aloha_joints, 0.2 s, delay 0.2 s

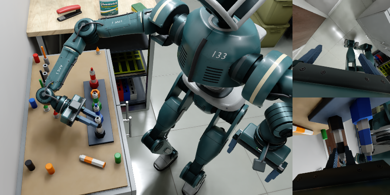R joints 78 44 -104 63 -19 89 66, 458 -183 111, -42 84 -34, -89 -45 0, 22. L joints -2 110 23 130 -62 92 -135, 298 320 277, 0 0 -100, 0 -100 0, 110. Torso joints 376. Base. Camera 751 322 939, -48 -43 -77, -70 71 4
[-0.037, 1.920, 0.401, 2.262, -1.075, 1.608, -2.363, 1.00, 1.368, 0.774, -1.810, 1.108, -0.325, 1.546, 1.150, 0.20, 0.376, 0.000, 0.000, 0.000]

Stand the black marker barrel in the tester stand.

[-0.037, 1.920, 0.400, 2.262, -1.075, 1.608, -2.363, 1.00, 1.345, 0.760, -1.810, 1.082, -0.329, 1.547, 1.129, 0.00, 0.376, 0.000, 0.000, 0.000]
